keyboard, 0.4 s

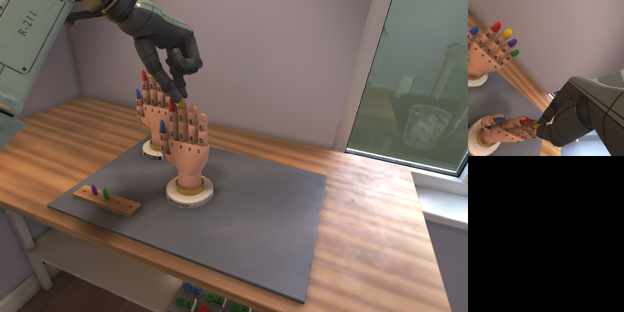R -96 184 541, 36 92 -16, 53 -6 84, 0, tips 19 42 149, 23 62 150, 8 52 85, -13 50 75. Base. Camera 1206, 3 52 85, 100 -6 0

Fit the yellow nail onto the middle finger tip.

> z8 thumb 0 -6 0 index -1 10 -1 middle 0 0 4 ring 0 -1 4
